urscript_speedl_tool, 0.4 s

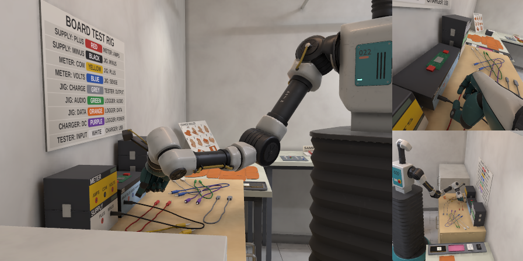R -165 268 949, -43 90 7, 16 -1 99, 6, tips 17 32 107, 18 63 108, 7 44 74, -10 40 66, -21 40 59. Base. Camera 1198, 0 8 100, 100 1 0

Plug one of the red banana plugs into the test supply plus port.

speedl(in_tool([0.000, 0.005, 0.000, 0.00, 0.00, 0.00]), a=5)
rq_move(239)
set_thumb([0.000, 0.000, 0.000])
set_index([0.000, 0.000, 0.000])
set_middle([0.000, 0.000, 0.000])
set_ring([0.000, 0.000, 0.000])
set_little([0.000, 0.000, 0.000])
set_base([-0.122, -0.086, 0.090])
